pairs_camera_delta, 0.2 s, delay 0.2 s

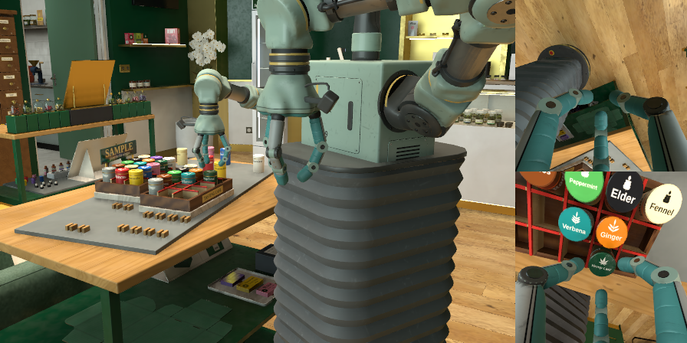R -148 -31 1550, 0 97 24, 62 -18 76, 51, tips 0 -33 146, 29 17 147, -29 17 146. L 47 1 761, 1 97 24, -46 21 -86, 26, tips 0 21 147, 18 -10 147, -18 -11 147. Base. Camera 470, 0 -97 -23

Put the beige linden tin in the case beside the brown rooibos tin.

R: position x=+0 y=-3 z=+0 rotation rx=+0.0 ry=+0.0 rz=-0.1 grip=+1 thumb thumb_x=+0 thumb_y=+0 thumb_z=+0 index index_x=+1 index_y=+0 index_z=+0 middle middle_x=+0 middle_y=+0 middle_z=+0 | L: position x=+0 y=+0 z=+0 rotation rx=+0.1 ry=+0.0 rz=+0.0 grip=-1 thumb thumb_x=+0 thumb_y=+0 thumb_z=+1 index index_x=+0 index_y=+0 index_z=+0 middle middle_x=+0 middle_y=+0 middle_z=+0 | base forward=+0 left=+0 turn_left=+0.0
